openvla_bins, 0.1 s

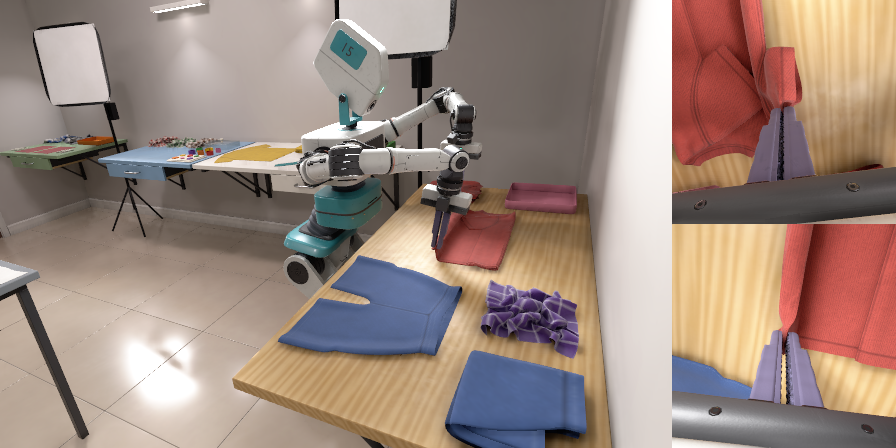R 297 56 1215, -7 89 46, 88 27 -39, 6. L 426 -123 1454, 3 91 41, -87 -18 45, 2. Base. Camera 1369, -8 -92 -38

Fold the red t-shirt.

131 128 127 129 127 131 14 136 128 123 128 128 128 0 128 128 128
